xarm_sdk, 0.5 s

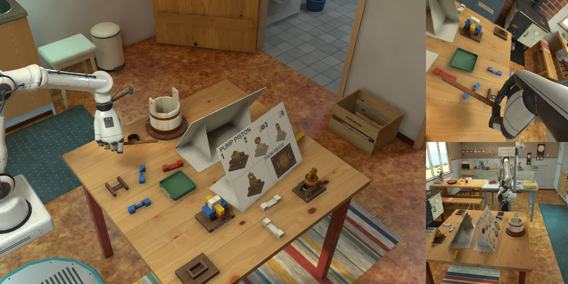R 549 51 183, 10 30 -95, -34 -88 -32, 0, tips 25 50 155, 26 78 158, 9 64 89, -15 61 79, -31 59 72. Base. Camera 7 -1276 1464, 46 58 -68, 78 -62 0
arm.set_servo_cartesian([549.5, 50.8, 183.0, -161.4, 0.9, -20.7])
arm.set_gripper_position(0)
arm.move_thumb(24.7, 50.0, 155.0)
arm.move_index(26.1, 77.7, 157.7)
arm.move_middle(9.2, 64.1, 89.0)
arm.move_ring(-14.6, 61.2, 79.4)
arm.move_little(-31.3, 59.5, 72.2)
base.move(0.0, 0.0, 0.0)

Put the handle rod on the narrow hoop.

arm.set_servo_cartesian([602.8, 187.8, 172.9, -155.5, -7.5, -6.5])
arm.move_thumb(27.3, 66.3, 146.7)
arm.move_index(29.4, 63.0, 148.9)
arm.move_middle(9.2, 64.1, 89.1)
arm.move_ring(-15.0, 61.6, 79.1)
arm.move_little(-30.6, 59.4, 72.1)
base.move(0.0, 0.3, 0.0)
